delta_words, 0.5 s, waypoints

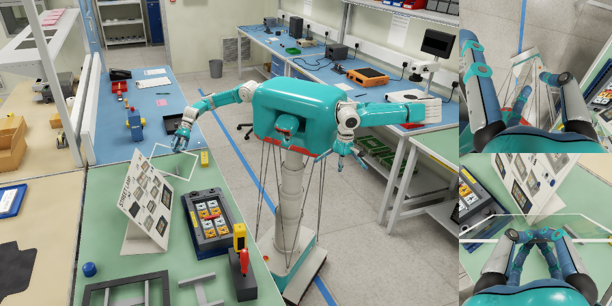R -296 888 1458, -35 65 -67, -43 52 74, 3, tips 0 -7 121, 8 0 121, 0 10 119, -10 0 120. L 421 760 1101, 1 100 1, -29 1 -96, 22, tips 0 18 123, 95 0 110, 0 -18 124, -96 0 108. Base. Camera 1071, -1 53 85, 100 3 0

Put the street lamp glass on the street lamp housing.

R right 83 up 3 near 58 tipnear 1 cw 24 tipleft 1 close 3t499514490i481503486m498477483r525502481 L near 1 open 1t500499500i502500498m500500500r501500501 B501500500
